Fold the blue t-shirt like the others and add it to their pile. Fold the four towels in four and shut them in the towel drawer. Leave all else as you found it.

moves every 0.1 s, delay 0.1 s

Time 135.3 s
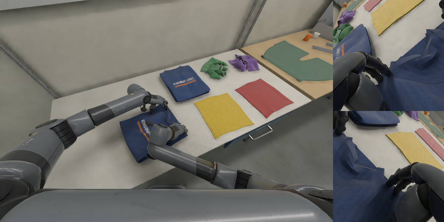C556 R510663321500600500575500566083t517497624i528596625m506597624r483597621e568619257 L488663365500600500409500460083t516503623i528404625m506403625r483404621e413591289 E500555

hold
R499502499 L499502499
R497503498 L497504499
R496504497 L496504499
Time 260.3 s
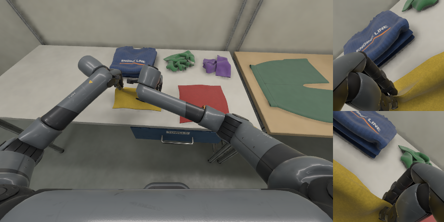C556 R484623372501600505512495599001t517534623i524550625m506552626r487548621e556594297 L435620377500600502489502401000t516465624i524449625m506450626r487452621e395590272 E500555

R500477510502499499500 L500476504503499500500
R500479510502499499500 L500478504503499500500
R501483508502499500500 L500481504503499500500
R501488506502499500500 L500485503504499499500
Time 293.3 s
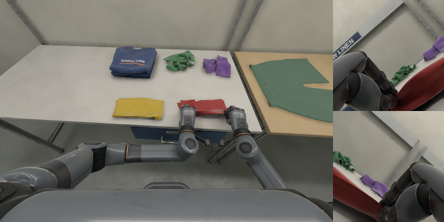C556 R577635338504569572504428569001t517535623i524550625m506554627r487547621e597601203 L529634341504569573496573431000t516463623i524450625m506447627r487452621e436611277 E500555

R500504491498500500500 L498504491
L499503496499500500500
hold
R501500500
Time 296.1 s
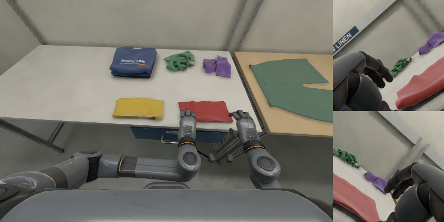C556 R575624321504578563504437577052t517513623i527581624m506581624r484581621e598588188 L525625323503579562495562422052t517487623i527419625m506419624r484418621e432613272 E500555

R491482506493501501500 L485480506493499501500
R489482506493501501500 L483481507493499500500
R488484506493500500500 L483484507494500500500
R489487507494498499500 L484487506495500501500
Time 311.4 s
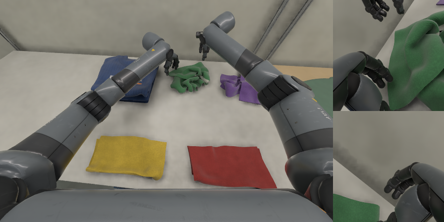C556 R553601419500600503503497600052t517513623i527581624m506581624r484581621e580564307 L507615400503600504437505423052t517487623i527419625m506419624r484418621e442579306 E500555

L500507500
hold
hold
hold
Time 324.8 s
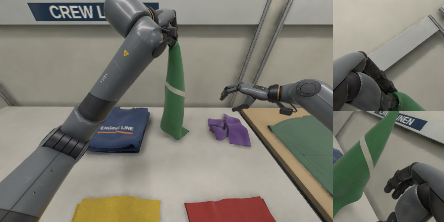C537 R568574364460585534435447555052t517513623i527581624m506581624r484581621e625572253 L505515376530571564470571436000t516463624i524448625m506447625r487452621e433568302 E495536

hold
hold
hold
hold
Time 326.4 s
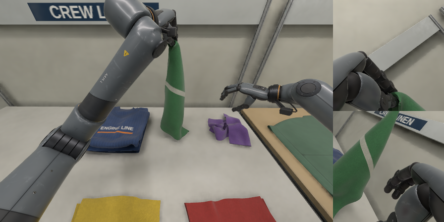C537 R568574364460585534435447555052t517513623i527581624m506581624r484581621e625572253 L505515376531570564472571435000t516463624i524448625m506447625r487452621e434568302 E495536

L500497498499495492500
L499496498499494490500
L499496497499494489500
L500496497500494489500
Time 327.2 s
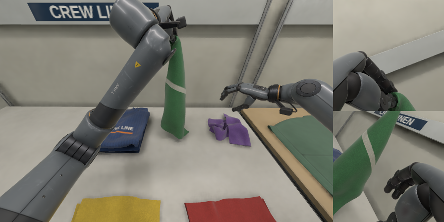C537 R568574364460585534435447555052t517513623i527581624m506581624r484581621e625572253 L505511375539561568506573431000t515463624i524448625m506447625r487452621e441574302 E495536

L499497497499493489500e506504499
L500496497500493489500e501497501
L500495498500493489500e497496501
L499496498499494489500e501497501
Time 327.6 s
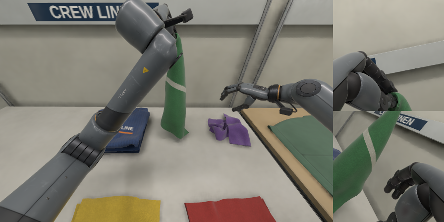C537 R568574364460585534435447555052t517513623i527581624m506581624r484581621e625572253 L505510374542555572525569432000t515463624i524449625m506447625r487452621e442574302 E495536

L499496498499494489500e506500500
L499496497499493489500e504497501
L500496497499493489500e499493502
L499496497499494489500e501496501
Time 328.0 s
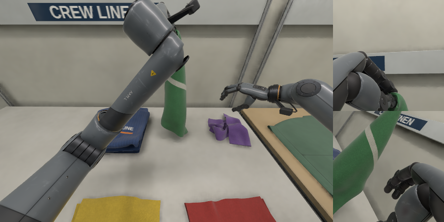C537 R568574364460585534435447555052t517513623i527581624m506581624r484581621e625572253 L505508373544549575543562435000t515462624i524449625m506447625r487452621e443572302 E495536

L499496498499494488500e502495501
L499496498499493489500e500492502
L500496497499493489500e502493502
L500496497500494489500e503492502
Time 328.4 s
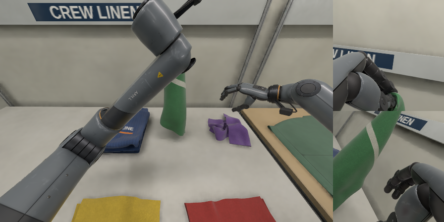C537 R568574364460585534435447555052t517513623i527581624m506581624r484581621e625572253 L504506372544542579559553439000t514462624i524449625m506447626r487452621e444569303 E495536

L500496498499494489500e502490502
L499496498499493489500e505490502
L499496497499493489500e504490502
L500497497499494490500e502489502
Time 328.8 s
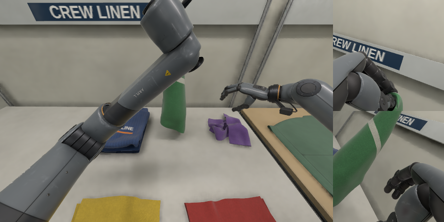C537 R568574364460585534435447555052t517513623i527581624m506581624r484581621e625572253 L504504371542536583573541445000t514462624i524449625m506446626r487452621e445565304 E495536

L500496498500495491500
L499497499500496493500
L499498499499497495500
L500499499
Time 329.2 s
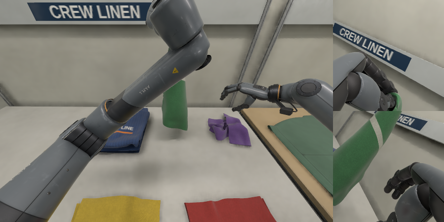C537 R568574364460585534435447555052t517513623i527581624m506581624r484581621e625572253 L504503371541532586581531450000t514462624i524449625m506446626r487452621e447563304 E495536

hold
hold
hold
hold
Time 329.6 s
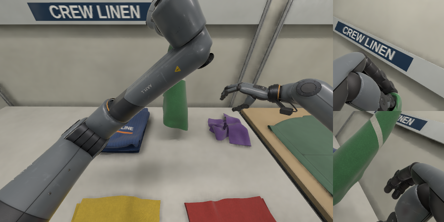C537 R568574364460585534435447555052t517513623i527581624m506581624r484581621e625572253 L504503370540532586582530451000t514462624i524449625m506446626r487452621e448563304 E495536

hold
hold
hold
hold
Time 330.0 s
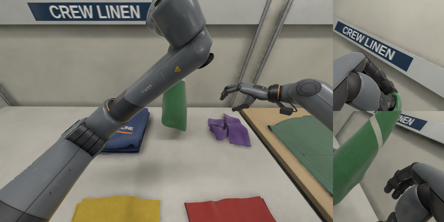C537 R568574364460585534435447555052t517513623i527581624m506581624r484581621e625572253 L504503370540532586582530451000t514462624i524449625m506446626r487452621e448563304 E495536

hold
hold
hold
hold
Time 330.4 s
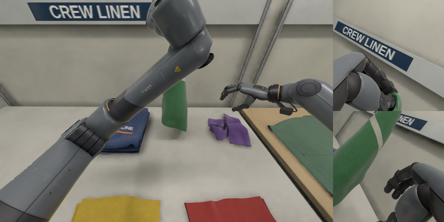C537 R568574364460585534435447555052t517513623i527581624m506581624r484581621e625572253 L504503370540532586582530451000t514462624i524449625m506446626r487452621e448563304 E495536

hold
hold
hold
hold
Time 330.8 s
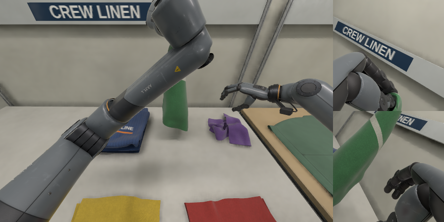C537 R568574364460585534435447555052t517513623i527581624m506581624r484581621e625572253 L504503370540532586582530451000t514462624i524449625m506446626r487452621e448563304 E495536

hold
hold
hold
hold
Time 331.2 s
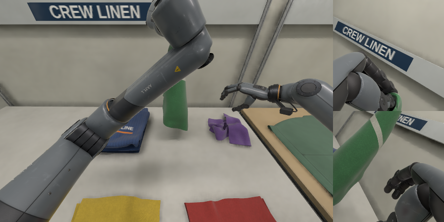C537 R568574364460585534435447555052t517513623i527581624m506581624r484581621e625572253 L504503370540532586582530451000t514462624i524449625m506446626r487452621e448563304 E495536

hold
hold
hold
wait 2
Re501496498
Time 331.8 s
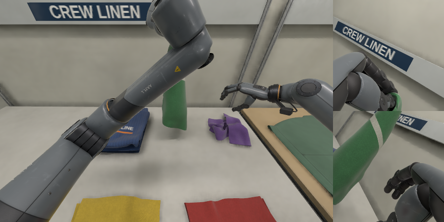C537 R568574364460585534435447555052t517513623i527581624m506581624r484581621e625572253 L504503370540532586582530451000t514462624i524449625m506446626r487452621e448563304 E495536

hold
Re500497499 Le497498500
R500501500e499497499 Le496498499
Re499495498 Le497498499
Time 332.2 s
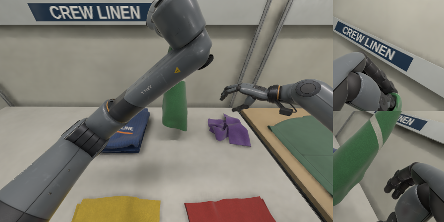C537 R568575364460585534435447555052t517513623i527581624m506581624r484581621e625571253 L504504370540532586582530451000t514462624i524449625m506446626r487452621e447564304 E495536

Re499494498 L500501500e497498498
Re499493498 Le496498498
Re499492497 Le496497498
Re499491497 Le496496498
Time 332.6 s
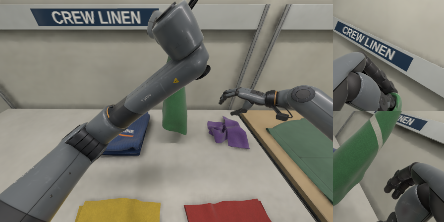C537 R568581364460585534435447555052t517513623i527581624m506581624r484581621e624574252 L504510370540532586582530451000t514462624i524449625m506446626r487452621e445568303 E495536

Re499490497 L500501500e495495497
Re499489497 Le495495497
Re498489497 Le495495496
R500501500e498489497 Le495494496
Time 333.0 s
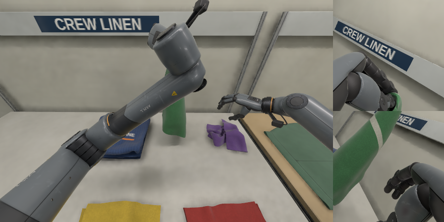C537 R568588364459585534435447555052t517513623i527581624m506581624r484581621e624576251 L504517371540531586582530451000t514462624i524449625m506446626r487452621e443573302 E495536

Re498489498 Le494494496
Re498490498 Le495494496
Re497490498 L500501500e495494495
Re497488498 Le495493494
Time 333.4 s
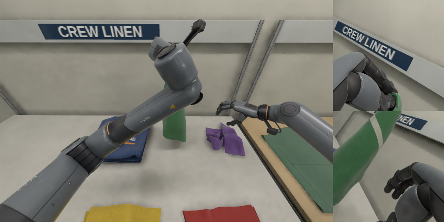C537 R568597363459585534435447555052t517513623i527581624m506581624r484581621e623580250 L504525371540532586582530451000t514462624i524449625m506446626r487452621e441578300 E495536

Re497487498 Le494492494
Re497488498 Le494491494
Re497488499 Le494491494
Re497488499 Le494491494
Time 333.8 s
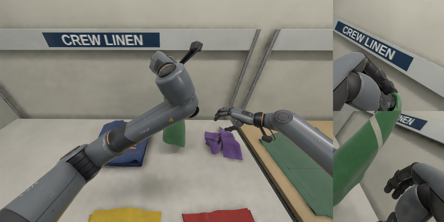C537 R568606364459585534435447554052t517513623i527581624m506581624r484581621e621584249 L504535371540531586582530451000t514462624i524449625m506446626r487452621e438584297 E495536

Re496489499 Le495491494
Re496489499 Le495491493
Re496488499 Le494490493
Re496488499 Le494489493
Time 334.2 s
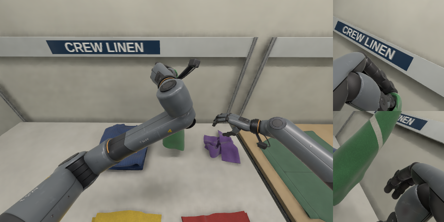C537 R568615363459585534435447554052t517513623i527581624m506581624r484581621e620588249 L504544370540531586582530451000t514462624i524449625m506446626r487452621e436589294 E495536

Re496488500 Le494489493
Re496489500 Le495489494
Re496491500 Le496492495
Re497492500 Le497493496
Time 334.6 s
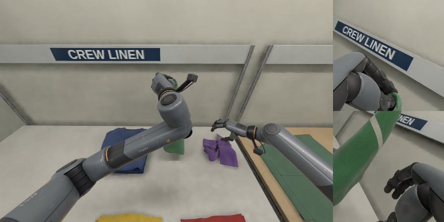C537 R568624363459585534435447554052t517513623i527581624m506581624r484581621e618592248 L504553370540531586582530451000t514462624i524449625m506446626r487452621e434593292 E495536

R500499500e498493500 Le497494496
Re498495500
Re498496500 Le498496498
hold
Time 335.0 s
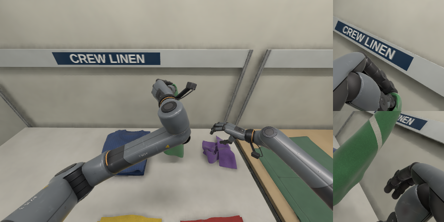C537 R568628363459585534435447554052t517513623i527581624m506581624r484581621e617594249 L504557370540531586582530451000t514462624i524449625m506446626r487452621e433595291 E495536

hold
hold
hold
hold
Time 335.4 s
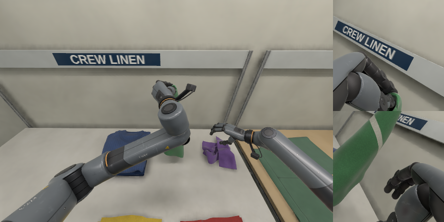C537 R568629363459585534435447554052t517513623i527581624m506581624r484581621e617595249 L504558371540531586582530451000t514462624i524449625m506446626r487452621e433596291 E495536

hold
Le493490504
Le485479509
L499499500e482473511
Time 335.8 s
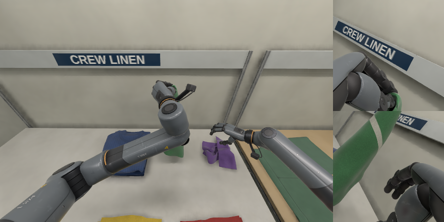C537 R568629363459585534435447554052t517513623i527581624m506581624r484581621e616595249 L504558370540531586582530451000t514462624i524449625m506446626r487452621e430592292 E495536

R499500500 Le484474510
L499499500498500500500e491481507
L499499500496499500500e499491504
L500499500494498501500
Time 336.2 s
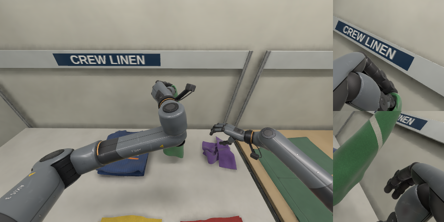C537 R568629363459585534435447554052t517513623i527581624m506581624r484581621e617595249 L504558370540533586582528451000t514462624i524449625m506446626r487452621e426584296 E495536

L500499500492497501500
L500499500490497501500
L499499500489496501500
L499499500489496502500
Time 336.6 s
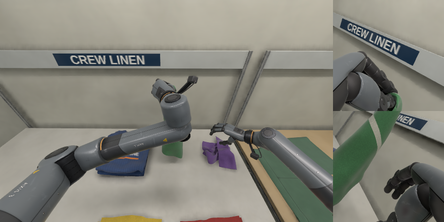C537 R567629364459585534435447554052t517513623i527581624m506581624r484581621e617595249 L504559370535546582584523451000t514462624i524449625m506446626r487452621e431583297 E495536

L499499500490496502500
L499499501490496501500
L500499501489496501500e512491505
L499499501489496502500
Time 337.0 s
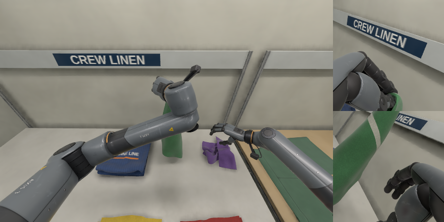C537 R567629364459585534435447554052t517513623i527581624m506581624r484581621e617595249 L503559371529560575586517453000t513462624i524449625m506446626r487452621e436580299 E495536

L499499500490496502500
L499499500489496501500
L501499501489497501500e507483506
L503498501491498501500e485450511
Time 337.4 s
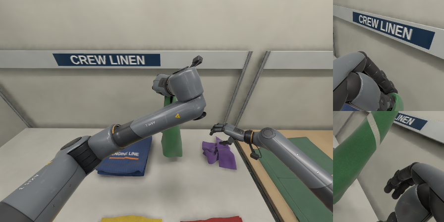C537 R567629364459585534435447554052t517513623i527581624m506581624r484581621e616595249 L503560371524572565588511454000t513462623i524449625m506446626r487452621e441574302 E495536

L497499501492497501500e477436510
L492499501492496501500e488458504
L495500500491496501500e501476502
L499499501489496501500e504475502
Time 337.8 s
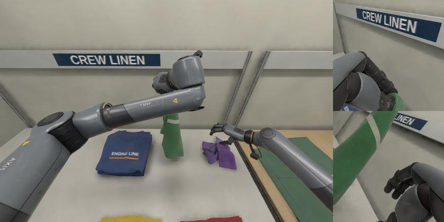C537 R568629364459585534435447554052t517513623i527581624m506581624r484581621e617595249 L503560371520580557590508458000t513462623i524449625m506446626r487453621e436555304 E495536

L500499502489496501500e504470500
L499499502489496501500e505472499
L498499501489496501500e509478499
L498498500489497501500e508479498
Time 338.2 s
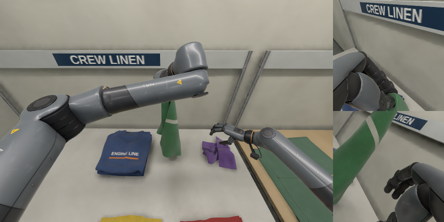C537 R567629364459585534435447554052t517513623i527581624m506581624r484581621e616595249 L502560371515589544593503462000t513461623i524449625m506446626r487453621e439544304 E495536

L499500501489497501500e511480498
L499499501490496501500e511480497
L499500501489496501500e513482497
L499500502489497502500e516484497
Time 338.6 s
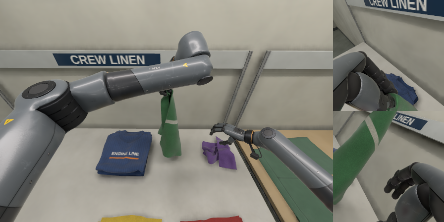C537 R567629364459585534435447554052t517513623i527581624m506581624r484581621e617595249 L502561371511595529594499467000t513461623i524449625m506445626r487453621e444535303 E495536

L499500502490497502500e516485496
L499499501490496501500e517485495
L499499501489496501500e521487495
L499499501489496501500e522489494
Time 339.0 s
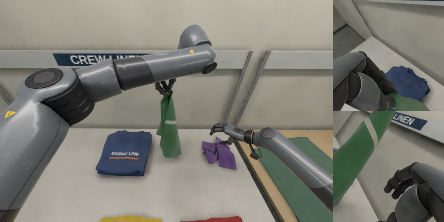C537 R568629364459585534435447554052t517513623i527581624m506581624r484581621e617595249 L501562371508599514596496473000t512461623i524449625m506445626r487453621e452529301 E495536

L499500501491497501500e521491495
L499500501492497501500e521493494
L499500501493498501500
L499499500496499500500e514497497
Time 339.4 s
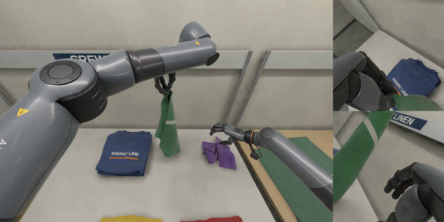C537 R567629364459585534435447554052t517513623i527581624m506581624r484581621e617595249 L501562371506600500597495477000t512461623i524449625m506445626r487453621e461527299 E495536

L500499500498499500500e507497496
L499499500
hold
hold
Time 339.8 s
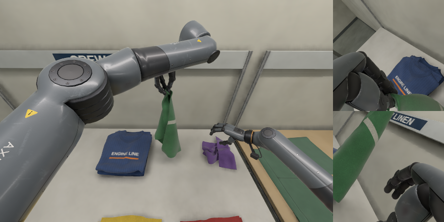C537 R567629364459585534435447554052t517513623i527581624m506581624r484581621e616595249 L501562371505600498597494478000t512461623i524449625m506445626r487453621e463526298 E495536

hold
hold
hold
hold
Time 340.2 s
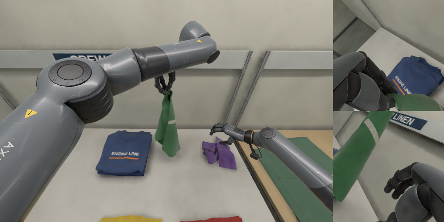C537 R567629364459585534435447554052t517513623i527581624m506581624r484581621e617595249 L501562371505600499597494478000t512461623i524449625m506445626r487453621e463526298 E495536

hold
hold
hold
hold
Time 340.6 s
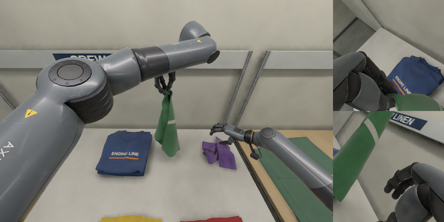C537 R567629364459585534435447554052t517513623i527581624m506581624r484581621e617595249 L501562371505600499597494478000t512461623i524449625m506445626r487453621e463526298 E495536

hold
hold
hold
hold
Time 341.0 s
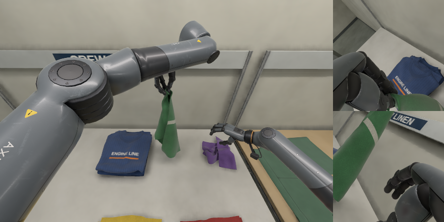C537 R567629364459585534435447554052t517513623i527581624m506581624r484581621e617595249 L501562371505600499597494478000t512461623i524449625m506445626r487453621e463526298 E495536

hold
hold
hold
hold
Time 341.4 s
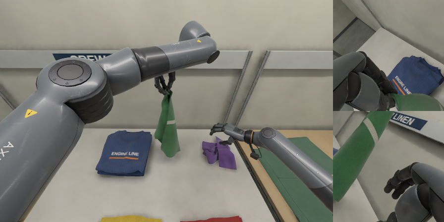C537 R567629364459585534435447554052t517513623i527581624m506581624r484581621e617595249 L501562371505600499597494478000t512461623i524449625m506445626r487453621e463526298 E495536

hold
hold
hold
hold
hold
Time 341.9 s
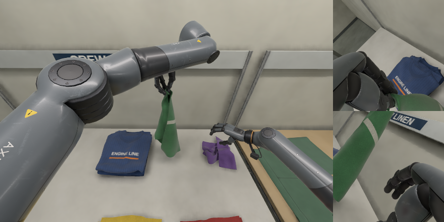C537 R567629364459585534435447554052t517513623i527581624m506581624r484581621e617595249 L501562371505600499597494478000t512461623i524449625m506445626r487453621e463526298 E495536

hold
hold
hold
R501500499 L500499500501502501500
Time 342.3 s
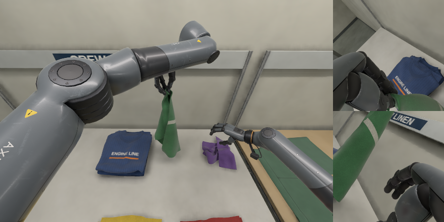C537 R567629364459585534435447554052t517513623i527581624m506581624r484581621e617595249 L501562371505600499597494478000t512461623i524449625m506445626r487453621e463526298 E495536

R501500498499501500500 L501499500501505501500e495494499
R502499497 L501499500502507502500e494489497
R502499497500501499500 L502499500502509502500e493487496
R502499496500501499500 L502499500502511503500e493487496
